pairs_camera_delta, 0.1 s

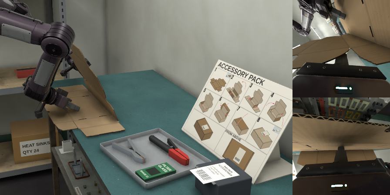R -295 44 1709, 63 36 68, -64 -25 73, 0. L -271 -105 1854, 41 42 -81, 48 65 59, 0. Base. Camera 660, 1 -94 -35

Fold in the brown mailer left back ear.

R: position x=-1 y=+8 z=+1 rotation rx=-0.9 ry=-0.5 rz=+0.6 | L: position x=-31 y=+23 z=-7 rotation rx=+7.9 ry=-1.8 rz=+5.1 grip=+1 | base forward=+0 left=+0 turn_left=+0.0
